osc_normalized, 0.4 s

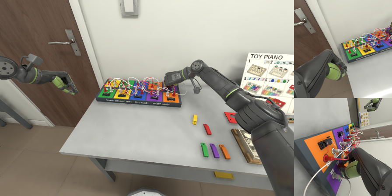R 685 -64 49, 56 13 -82, -23 97 0, 0, tips 15 38 123, 16 57 126, 7 45 63, -10 43 56, -22 42 51. L 468 385 144, 3 -39 -92, -100 -6 -1, 0, tips 14 -39 123, 19 -50 125, 6 -44 68, -10 -41 61, -21 -40 55. Base. Head 6 42. Camera 103 11 465, 74 7 -67, 10 -100 0

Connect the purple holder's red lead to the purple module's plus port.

[0.002, 0.002, 0.017, -0.001, -0.006, 0.009, 1.00, -0.030, -0.130, 0.078, -0.039, 0.147, 0.090, 0.000, 0.000, 0.000, 0.000, 0.000, 0.000, 0.000, 0.000, 0.000, 0.000, 0.000, 0.000, 0.000, 0.000, 0.000, 1.00, 0.000, 0.000, 0.000, 0.000, 0.000, 0.000, 0.000, 0.000, 0.000, 0.000, 0.000, 0.000, 0.000, 0.000, 0.000, 0.000, 0.000, 0.000, 0.000, 0.000]
